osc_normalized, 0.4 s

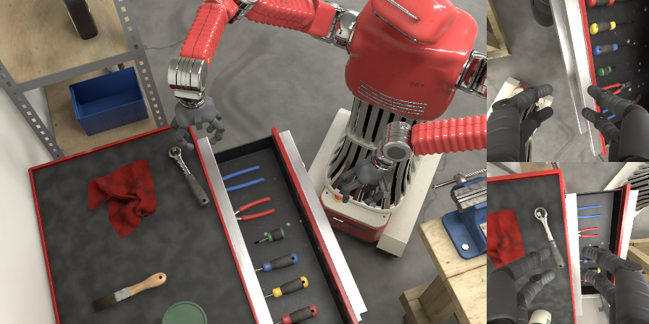R 602 -364 502, 8 3 -100, -66 75 -2, 43, tips 18 -32 146, 18 27 146, -18 27 146, -18 -27 146. L 492 27 312, 26 -21 -94, 48 -82 31, 48, tips 18 34 146, 18 -29 146, -18 -29 146, -18 29 146. Camera 1172 107 1755, -39 -24 -89, -45 89 -5

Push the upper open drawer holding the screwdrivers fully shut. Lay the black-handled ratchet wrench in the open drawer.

[0.207, -0.055, -0.194, -0.012, -0.041, 0.241, 0.21, 0.000, -0.051, 0.011, 0.000, 0.099, 0.024, 0.000, 0.099, 0.024, 0.000, -0.099, 0.024, -0.063, -0.064, -0.356, -0.103, -0.071, 0.194, 0.11, 0.000, 0.000, 0.000, 0.000, 0.000, 0.000, 0.000, 0.000, 0.000, 0.000, 0.000, 0.000]
